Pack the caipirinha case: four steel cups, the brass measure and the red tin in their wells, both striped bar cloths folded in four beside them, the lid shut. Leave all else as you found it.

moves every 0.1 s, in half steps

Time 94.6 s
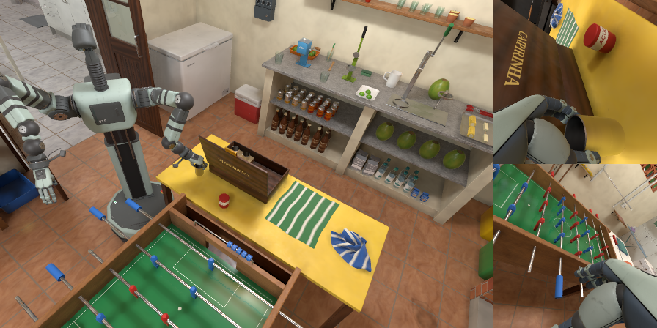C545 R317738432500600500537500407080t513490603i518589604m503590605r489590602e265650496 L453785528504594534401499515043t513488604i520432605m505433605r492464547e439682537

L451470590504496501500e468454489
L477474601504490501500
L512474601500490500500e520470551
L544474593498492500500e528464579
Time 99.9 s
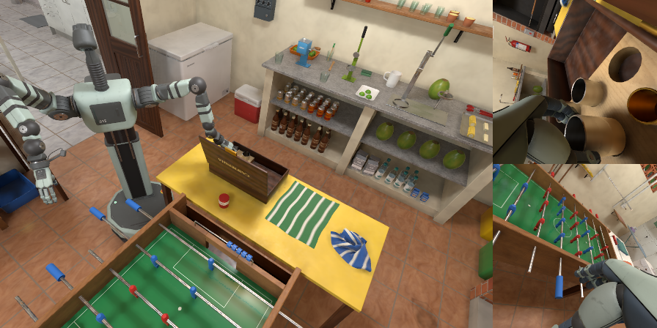C545 R317737432500600500537499407080t513490603i518589604m503590605r489590602e265650496 L496794567507596528402501521043t513488604i520432605m505433605r492464547e451680572

L494496501
L496500501
L498506502
L498510502
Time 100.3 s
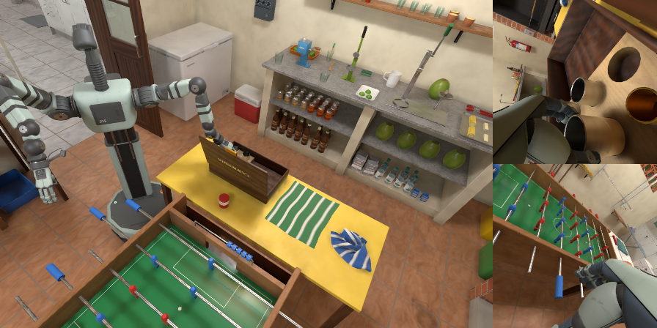C545 R317737432500600500537499407080t513490603i518589604m503590605r489590602e265650496 L496794567508596528402502521043t513488604i520432605m505432605r492464547e452681572

L496510501
L496496499
L496494499
hold
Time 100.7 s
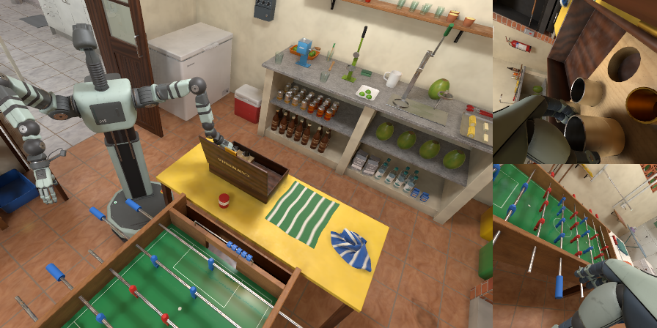C545 R317738432500600500537499407080t513490603i518589604m503590605r489590602e265650496 L496794567507596528402502521043t513488604i520432605m505432605r492464547e452681571

hold
hold
hold
L496496501t503474493i498514498m500513496
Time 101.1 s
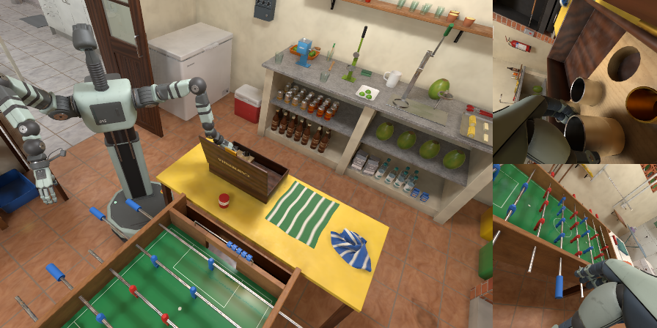C545 R317737432500600499537499407080t513490603i518589604m503590605r489590602e265650496 L496794567507596528402501521043t513488604i520432605m505432605r492464547e452681572

L496494501
L498492502
L500494502
L502498502t501472493m501513497
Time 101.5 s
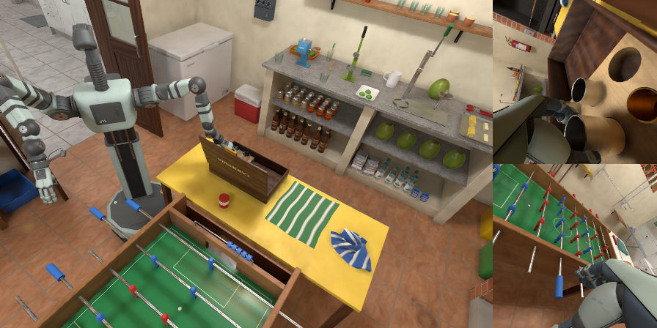C545 R317738432500600500537500407080t513490603i518589604m503590605r489590602e265650496 L496794567507596528402501521043t514488604i519432605m505433605r492464547e451680572

L501504504
L500508502
L498508500
L498508502
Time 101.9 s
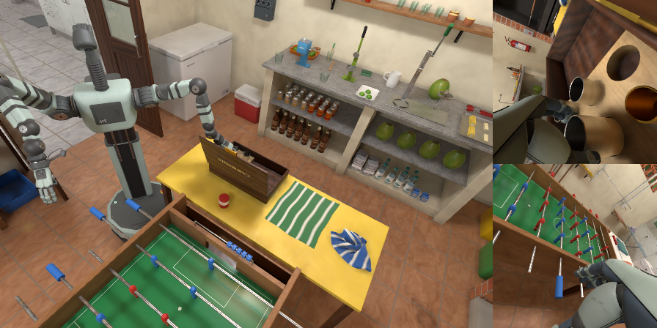C545 R317737432500600500537499407080t513490603i518589604m503590605r489590602e265650496 L496796568507596528402501521043t513488604i519432605m506433605r492464547e452682572

L498508502t501473494
L498508502
L498508502
L498510502
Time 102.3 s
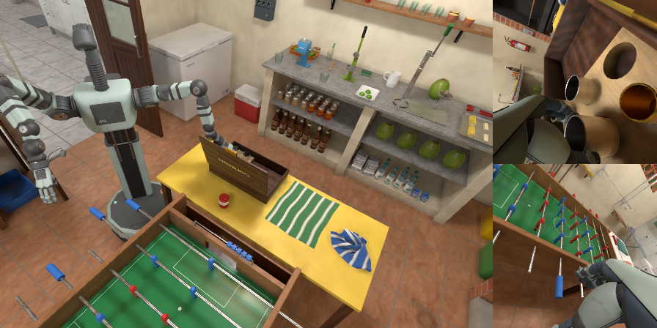C545 R317737432500600500537499407080t513490603i518589604m503590605r489590602e265650496 L496798568507596528402501521043t512488604i519432605m506433605r492464547e453684572

L498510502
L498508500
L496508499
L496508501t502474494i499513498m500513497
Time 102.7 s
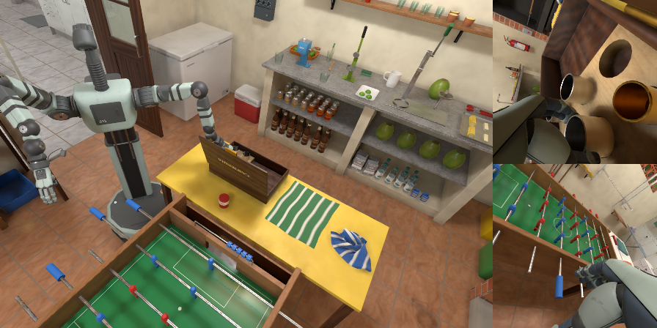C545 R317737432500600500537499407080t513490603i518589604m503590605r489590602e265650496 L496801568507596528402501520043t512488604i519432605m506433605r492464547e454687572

L498508502
L498498502
hold
hold
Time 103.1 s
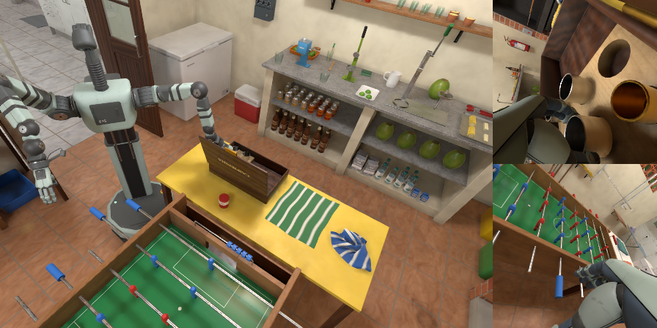C545 R317738432500600500537499407080t513490603i518589604m503590605r489590602e265650496 L496801568507596528402502520043t512488604i520432605m506433605r492464547e454687572

hold
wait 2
Lt503475494m499512497
Lt502488499i499506500m500506499
Lt500501500i500499500m501500500
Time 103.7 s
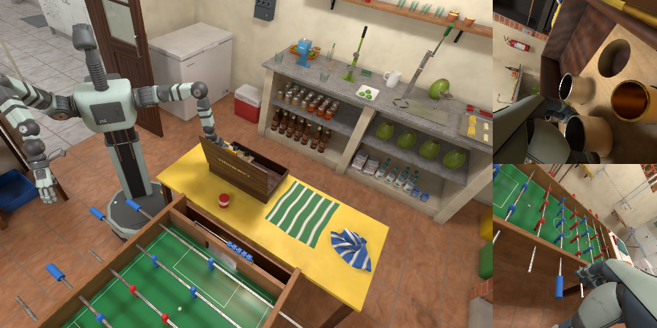C545 R317737432500600500537499407080t513490603i518589604m503590605r489590602e265650496 L496801568507596528402502521045t512489605i520432605m506432605r492464547e454687572

Lm501499500
Li500499500m500499500
Lt500500499m500499500
Lt500501500i500499500m500499500
Lt500505500i500495500m500495500r500500501
Lt501506500r500501504
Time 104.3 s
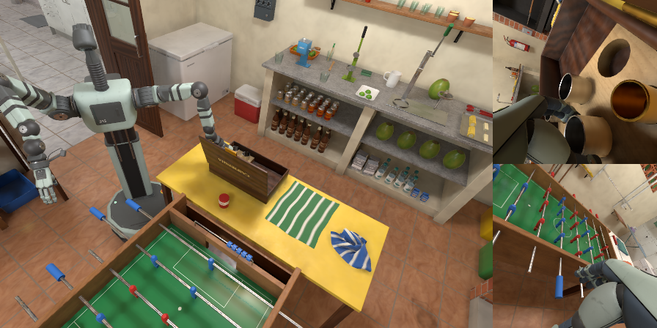C545 R317737432500600500537500407080t513490603i518589604m503590605r489590602e265650496 L496801568507596528402501521052t512493604i520428605m506428605r492464547e454687572

Lt501503500i500497500m499497500
Lt501500500i500501500m499501500r500501505
L498480502r500501505
L498452502
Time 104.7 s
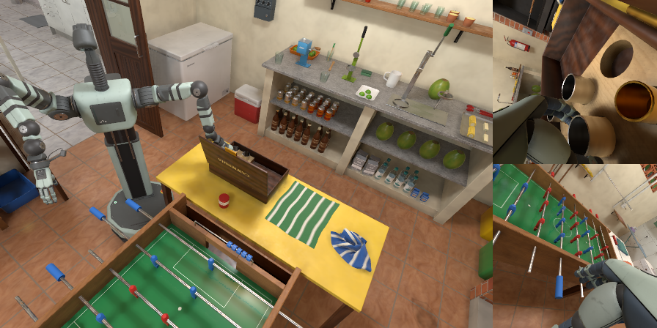C545 R317737432500600500537500407080t513490603i518589604m503590605r489590602e265650496 L496798568507596528402501521054t513494604i520427605m505428605r492466554e453686572

L479440514504494501500t500499500
L449446538510484500500
L428456552514478501500
L419466555516474501500
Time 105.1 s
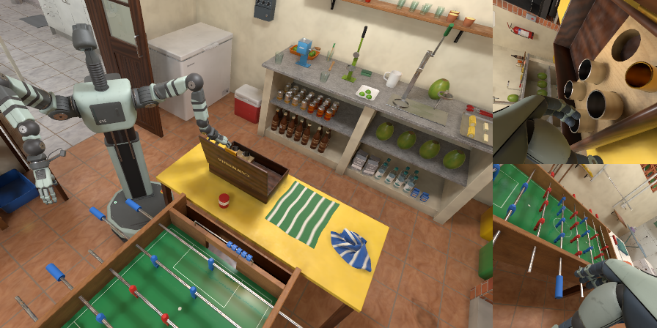C545 R317737432500600500537499407080t513490603i518589604m503590605r489590602e265650496 L485787576503593536400499508053t513494604i520428605m505428605r492466555e448674569

L410472540514474501500
L401478512511476498500
L402484480503482495500
L408490450497488493500e473520403
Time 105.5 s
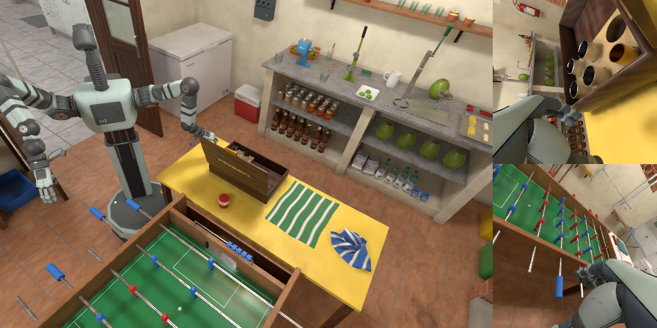C545 R317737432500600499537499407080t513490603i518589604m503590605r489590602e265650496 L464783576499591540400502493053t513494604i520428605m505428605r492466555e445673556

L418494432491492492500e460520398
L426496421489498492500e447516399
L434496415487504495500e444504417
L443494411485508501500e446488444
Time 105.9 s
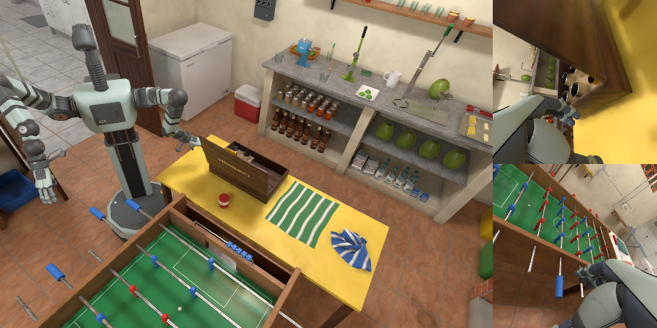C545 R317738432500600500537500407080t513490603i518589604m503590605r489590602e265650496 L448782557503594533400505493053t513494604i520428605m505428605r492466555e434676535

L456492407486514509500
L471490404485520515500
L502494404485520515500
L532502407487514512500
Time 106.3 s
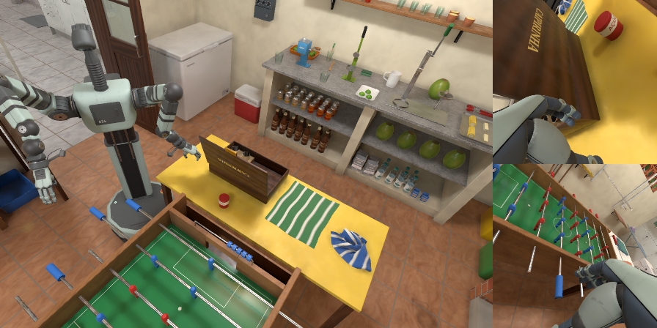C545 R317738432500600500537499407080t513490603i518589604m503590605r489590602e265650496 L445781535497597522400496507053t513494604i520428605m505428605r492466555e429670535

L554506409488508508500
L565510415489502504500
L570512421487498501500
L573512423488496500500
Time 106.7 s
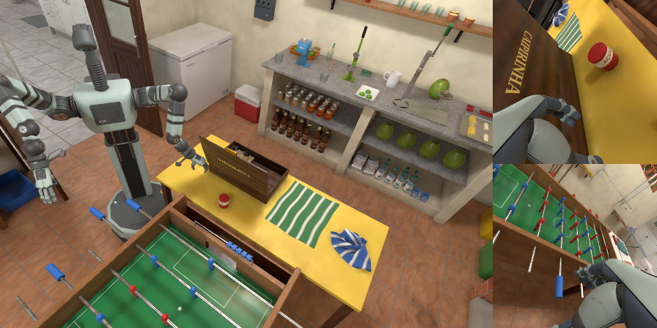C545 R317738432500600500537500407080t513490603i518589604m503590605r489590602e265650496 L459783516495599514401493508053t513494604i520428605m505428605r492466555e433672538

L575512426488494498500
L576512428488494498500
L578514428491492496500
L580514431491492496500
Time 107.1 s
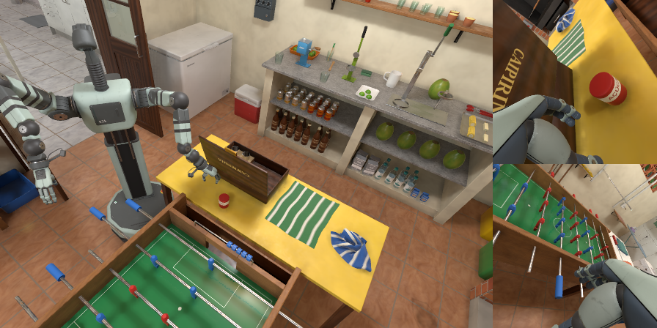C545 R317737432500600499537499407080t513490603i518589604m503590605r489590602e265650496 L477787499496600507400496502053t513494604i520428605m505428605r492466555e435680534

L575512434489492496500
L572512437489492494500
L560510447493492494500
L542506464495494497500
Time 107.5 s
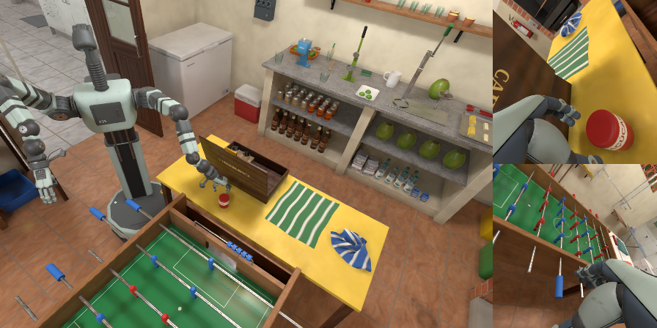C545 R317738432500600500537499407080t513490603i518589604m503590605r489590602e265650496 L492790487498600501400499496053t513494604i520428605m505428605r492466555e434694527

L525502479495496497500
hold
hold
hold
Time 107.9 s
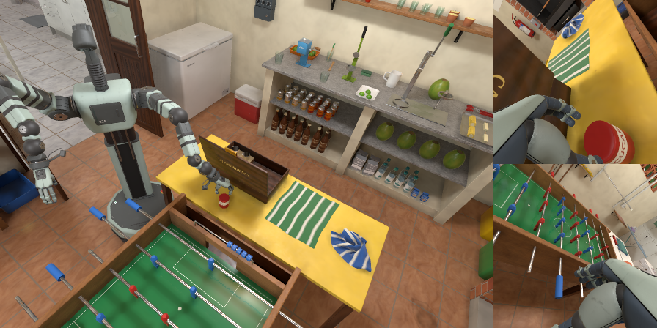C545 R317737432500600500537499407080t513490603i518589604m503590605r489590602e265650497 L494790485500600500400500495053t513494604i520428605m505428605r492466555e434698526

hold
L500498502
L501498504
L501498504
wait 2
L497500504
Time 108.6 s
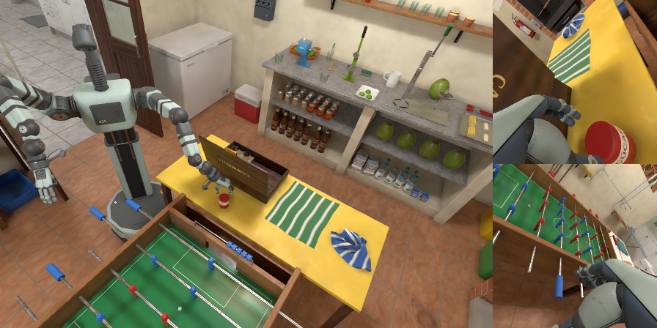C545 R317738432500600500537500407080t513490603i518589604m503590605r489590602e265650496 L495790485500600499400500495053t513494604i520428605m505428605r492466555e434698526

L497506504t500504500i500497500m500496500
L496510501t500507500i500493500m500493500
L496512501t500510500i500490500m500490500
L496514501t500509500i500491500m500491500
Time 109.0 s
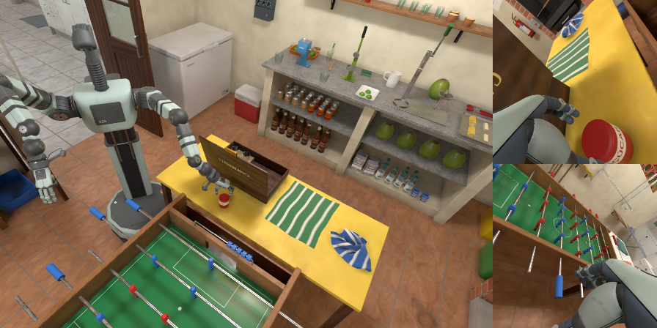C545 R317738432500600500537499407080t513490603i518589604m503590605r489590602e265650496 L494792485500600499400500495066t513500604i520421606m505421606r492466555e434699526

L495514503
L495514503
L496520501
L498528502
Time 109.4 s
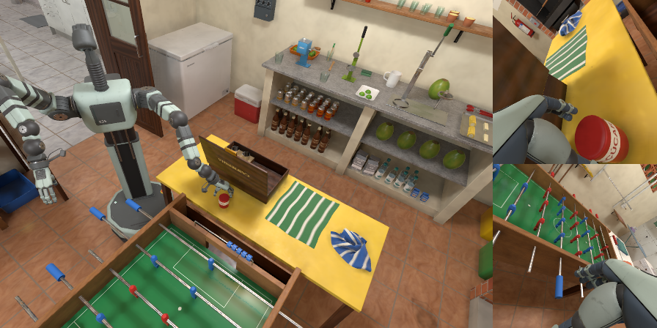C545 R317738432500600500537499407080t513490603i518589604m503590605r489590602e265650496 L494796485500600500400500495077t513506604i520416605m505416606r492466555e433703525

L498532502
L498532502
L498518502
hold
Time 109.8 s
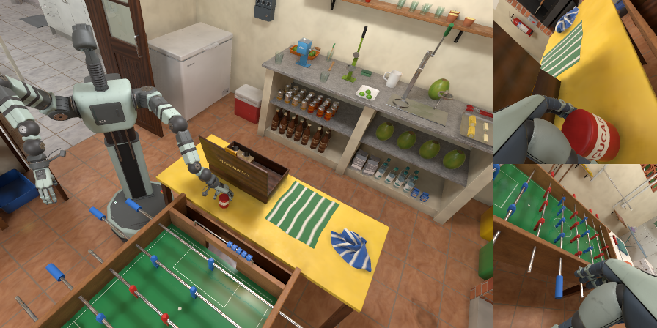C545 R317738432500600500537500407080t513490603i518589604m503590605r489590602e265650496 L494803485500600500400500495077t513506604i520416605m505416606r492466555e433709524

hold
hold
hold
L503498505t500498500i500501500m500501500
L507500508t500494500i500505500m500505500
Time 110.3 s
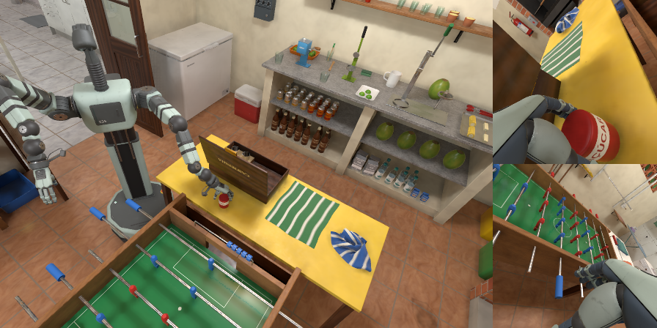C545 R317738432500600500537499407080t513490603i518589604m503590605r489590602e265650497 L494803485500600499400500495077t513505604i520416606m505416606r492466555e433709524

Lt500491500i500508500m500508500
Lt500489500i500510500m500510500
Lt500489500i500510500m500511500
Lt500495500i500504500m500506500
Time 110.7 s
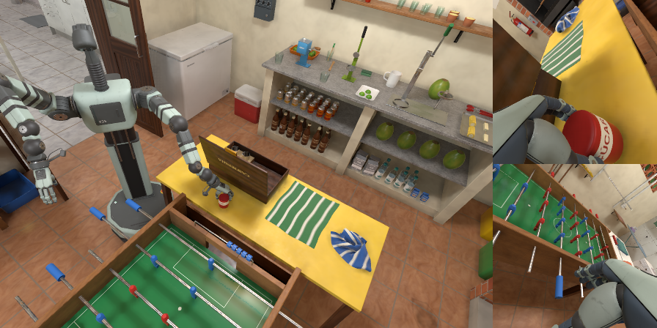C545 R317738432500600500537500407080t513490603i518589604m503590605r489590602e265650496 L495803485500600500400500495055t513494604i520426606m505426606r492466555e433709524

Lt500499500i500497500m500501500
Lt500488500i500504500m500504499
Lt501477497i499510499m500509498r500500498
Lt502469494i499515499m500514497
Lm500515497r500500497
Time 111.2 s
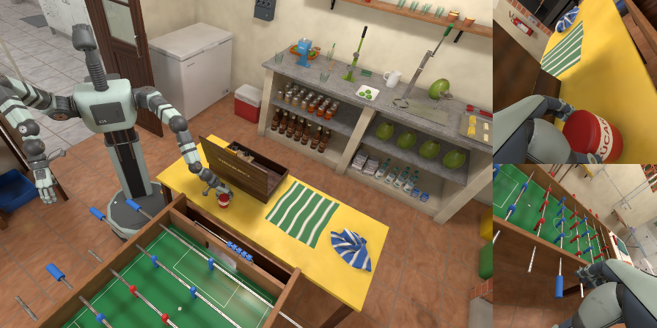C545 R317738432500600500537500407080t513490603i518589604m503590605r489590602e265650496 L495803485500600500400500495051t513491605i520426605m505427605r492466553e433709524

Lt502470494i499516499m500516497
Lt502471494r500500498
Lr500500498
hold
Lr500500498
hold
Lr500500498
L498496502
hold
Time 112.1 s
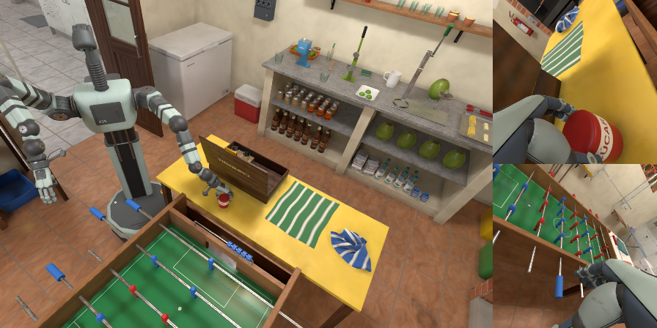C545 R317738432500600500537500407080t513490603i518589604m503590605r489590602e265650496 L495803485500600500400500495051t513491605i521427605m505428605r492466548e433709524

Lr500499499
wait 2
L497470504
L492448507500502500500i498516499r499499499
L468452528500512498500e519428526
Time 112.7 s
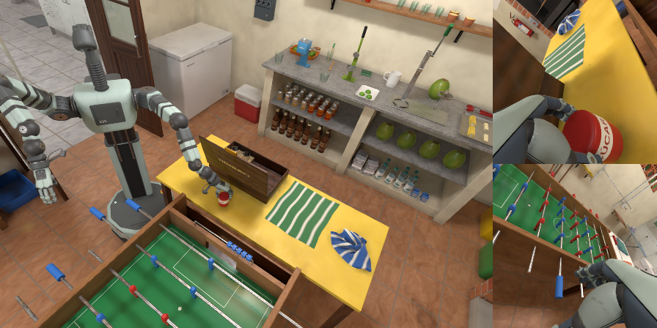C545 R317738432500600500537500407080t513490603i518589604m503590605r489590602e265650497 L494797485500600499400500496051t513491605i521427605m505428605r492465547e434703525

L439468549502522498500e524422540
L419480557500528498500
L413488564500530498500
L413492564502530500500
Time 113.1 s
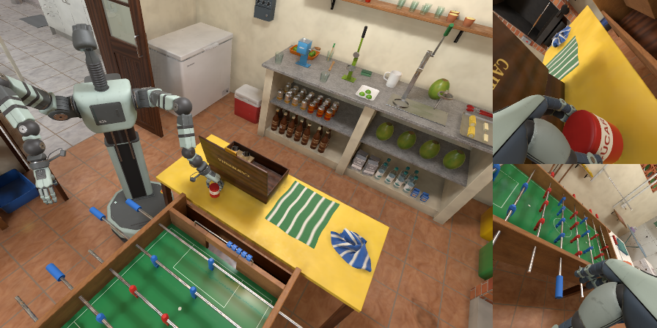C545 R317737432500600500537499407080t513490603i518589604m503590605r489590602e265650497 L478793497502600500401502516051t513491605i520427605m505428605r491464547e438686535

L412494561502530500500
L411494563500532498500
L417494566500532498500
L420492569500534500500
